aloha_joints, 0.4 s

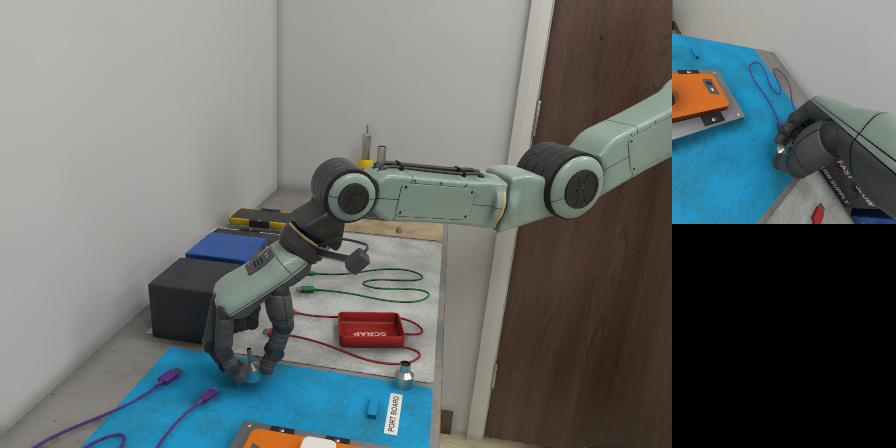R joints -40 60 38 -2 -61 3, 710 554 33, 0 0 -100, 79 61 0, 17, tips 20 38 149, 31 75 150, 8 75 150, -13 48 76. Torso joints 510. Camera 408 1090 461, 32 -88 -35, -94 -35 4
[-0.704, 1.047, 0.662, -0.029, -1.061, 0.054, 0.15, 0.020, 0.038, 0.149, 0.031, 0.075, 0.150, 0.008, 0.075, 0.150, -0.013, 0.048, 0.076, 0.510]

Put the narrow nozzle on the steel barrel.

[-0.644, 0.965, 1.014, 0.011, -1.332, -0.010, 0.01, 0.021, 0.058, 0.143, 0.030, 0.065, 0.147, 0.008, 0.065, 0.146, -0.013, 0.049, 0.071, 0.510]
